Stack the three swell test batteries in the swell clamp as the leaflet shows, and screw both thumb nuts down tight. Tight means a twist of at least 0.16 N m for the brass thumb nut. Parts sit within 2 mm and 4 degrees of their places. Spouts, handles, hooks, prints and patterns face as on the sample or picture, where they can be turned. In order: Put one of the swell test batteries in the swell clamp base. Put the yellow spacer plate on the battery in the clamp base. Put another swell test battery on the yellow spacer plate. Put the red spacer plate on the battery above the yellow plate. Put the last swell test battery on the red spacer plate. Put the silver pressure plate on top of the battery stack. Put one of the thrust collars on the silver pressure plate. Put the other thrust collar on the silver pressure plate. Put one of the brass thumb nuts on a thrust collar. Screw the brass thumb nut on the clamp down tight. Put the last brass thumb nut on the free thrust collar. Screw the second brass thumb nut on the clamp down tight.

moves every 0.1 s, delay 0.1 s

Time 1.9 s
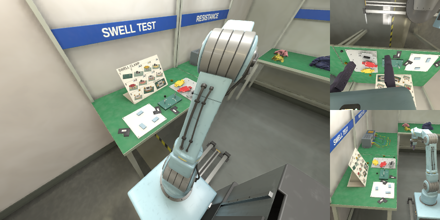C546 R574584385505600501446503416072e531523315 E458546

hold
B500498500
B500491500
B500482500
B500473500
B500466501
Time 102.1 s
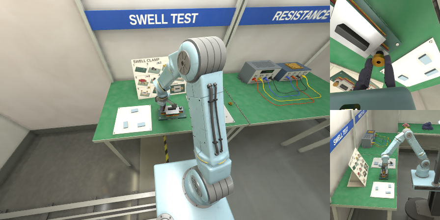C550 R492642373500600500441500419027e517534321 E492550

R495500506500556500500
R497500507500555500500
R498500507500556500500
R499500507500555500500
R501500507500556500500
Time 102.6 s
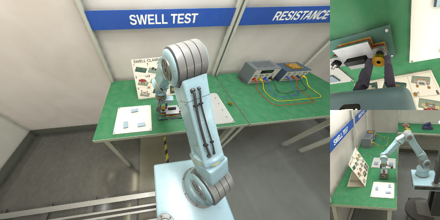C550 R491642376500600500401500510027e507536319 E492550

R502500507500555500500
R504500506500555500500
R505500505500556500500
R505500504500556499500
R506500503500556499500
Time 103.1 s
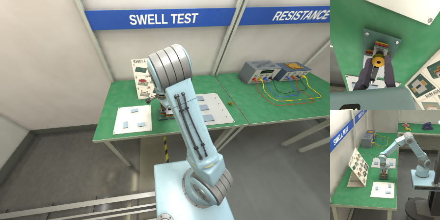C550 R493642379500600500459500591027e497539317 E492550

R506500501500554500500e478509494
R506500500500555500500
R506500498500556500500
R506500497501556500500
R505500496500556500500
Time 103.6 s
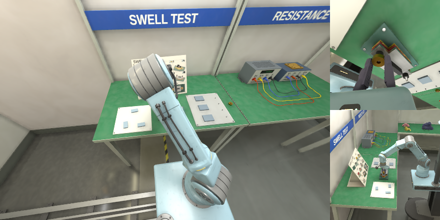C550 R496642379500600500558500581027e486544313 E492550

R503500495500553500500
R502500496500545499500
R501500497500534500513
R500500498501518500500
R500500499500507500500
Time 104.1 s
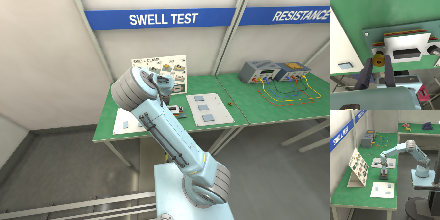C550 R498642377500600500598500518028e477549311 E492550

hold
hold
hold
hold
R502501502500487500500
R503501505500472500500
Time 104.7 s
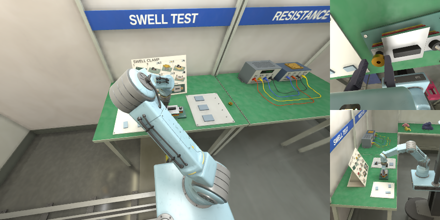C550 R498642377500600500599500514040e478549311 E492550

R502500507500459500500
R497499507500450500500
R494499507500446500500
R492500506500444500500
R491500504500444500500
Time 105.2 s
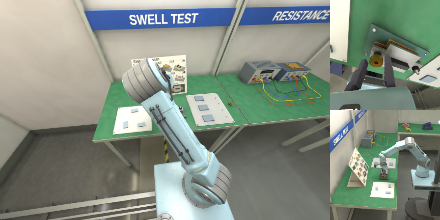C550 R497642380500600500553500585040e489543315 E492550

R491500502500446500500
R491500500500446500500
R491500498500445500500
R492500496500446500500
R493500495499446500500
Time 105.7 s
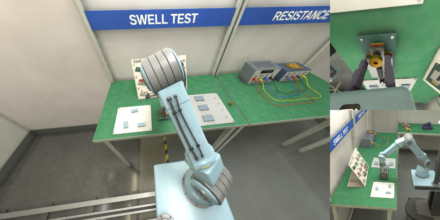C550 R492642380500600501454499589040e499539318 E492550

R494500493499444500500
R495500492500445500500
R497500491500445500500
R499500491500446500500
R501500491500445501500
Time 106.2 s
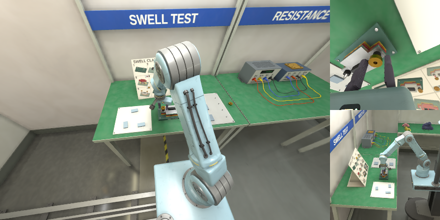C550 R489642376500600500400500505040e509536320 E492550

R503500491500445500500
R505500492500444500500
R506500492500446500500
R507500494500445500500
R508499496500445500500
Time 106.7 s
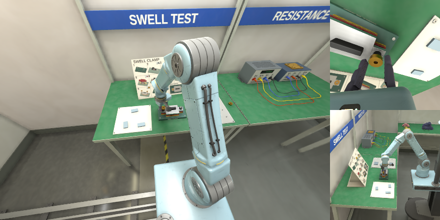C550 R491643372500600500436500423040e518534321 E492550

R509500498499445500500e517499504
R510500500499444500500
R509500502500446501500
R509500503500446501500
R507500505500445500500
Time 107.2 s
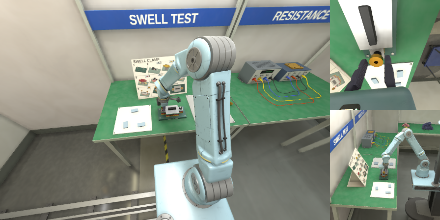C550 R496642372500600499535499406040e528533324 E492550

R506500507500445500500
R505500508500445501500
R504500508500446501500
R500501507500454500500
R497501505500467500479
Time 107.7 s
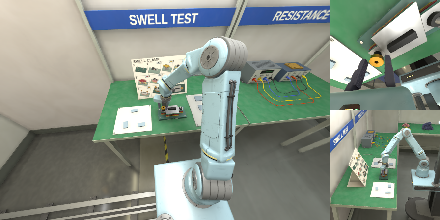C550 R499642376500600500599500490040e539537331 E492550

R496500503500482500500
R497500501
hold
hold
R499500500500500500500
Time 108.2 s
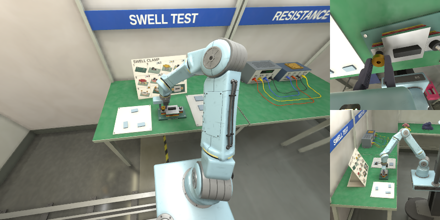C550 R498642377501600500599499513027e540538332 E492550

hold
R500500500500500500490
hold
hold
R499500498500513500500
R499500496500528500500
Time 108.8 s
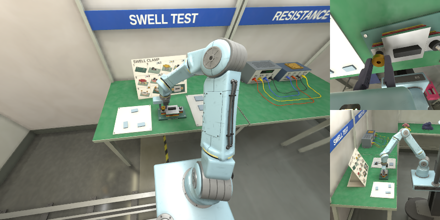C550 R498642376501600500600499506027e539538331 E492550

R499500495500541500500
R498500494500551500500
R496500494500555500500
R495500495500555500500
R494500496500556500500
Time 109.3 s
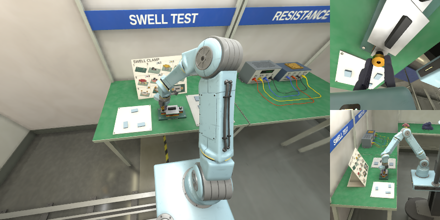C550 R496642374500600500566500425027e532535327 E492550

R493500497500556500500
R493500498500556500500
R492500499500557500500
R492500501500556500500
R493500502500556500500e477501494
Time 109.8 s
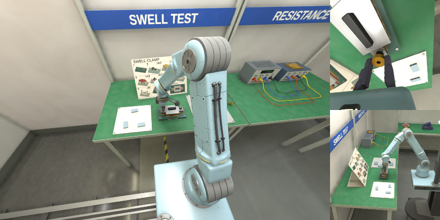C550 R493642373500600500466500406027e522534323 E492550

R493500504500555500500
R494500505500556500500
R495500506500556500500
R497500506500555500500
R498500507500556500500
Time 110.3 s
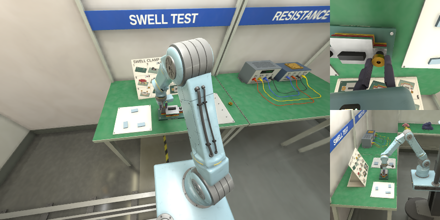C550 R491643375500600500402500481027e511535320 E492550

R499500507500557500500
R501500507500556500500
R502500507500556500500
R503500506500555500500
R504500505500554500500
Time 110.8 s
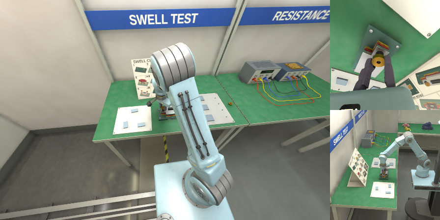C550 R492643378500600501428500569027e503537319 E492550

R505500504500556500500
R506500502500556500500
R506500501500556500500
R506500500500556500500
R506500498500557500500e475512492
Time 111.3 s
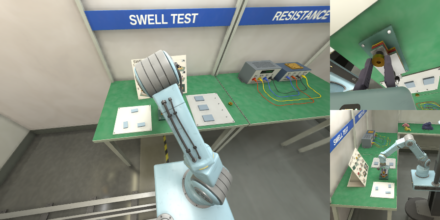C550 R495643379500600500534500594027e491542315 E492550

R505500497500555500500
R504500496500556500500
R503500495500555500500
R502500496500546500500
R501500496500537500500
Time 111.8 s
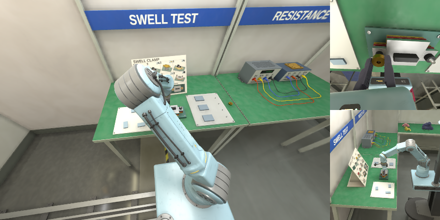C550 R497643377500600500595500531027e480548312 E492550

R500500497500530500500
R500500497500527500500
R499500497500523500500
R498500497500518500500
R498500498500510500500
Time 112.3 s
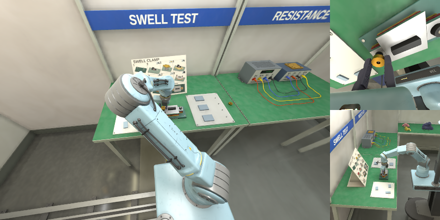C550 R498643376500600500598500480029e472554309 E492550

hold
hold
R498500500500500500511
hold
hold
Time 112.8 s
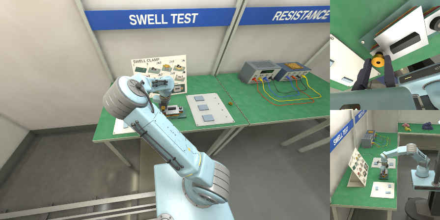C550 R498643375501600500597499476038e471554308 E492550

hold
R498499500
R500494499
R501485499499499501500
R505469500499496501500
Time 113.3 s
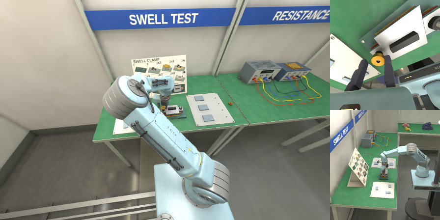C550 R498641375501600500597499476040e471554308 E492550

R511460502500492500500
R526466505500480500500
R541481509500467500500
R552492512499460500500
R553498511499459500500
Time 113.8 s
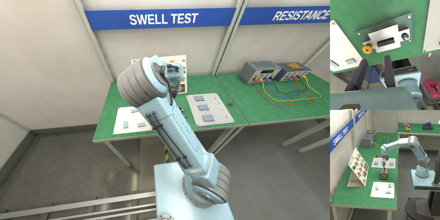C550 R514626379500600500598500521040e490539310 E492550

R554501512500458500500
R552503511500458500500
R552504511500458500500
R552506511500458500500
R553507511500458500500
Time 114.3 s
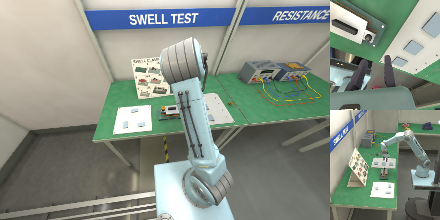C550 R543627385500600500554500584040e514535322 E492550

R552508511500458500500
R553509511500457500500
R553509511500458500500
R552509511500459500500
R552510511500459500500
